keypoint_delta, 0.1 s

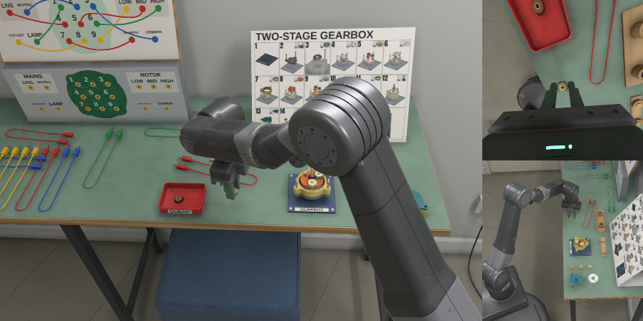R -82 800 688, 0 100 0, 34 0 94, 23. Base. Camera 861, -6 71 70, 100 8 0

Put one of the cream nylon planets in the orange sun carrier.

R504494500509500522493500479 B500500500
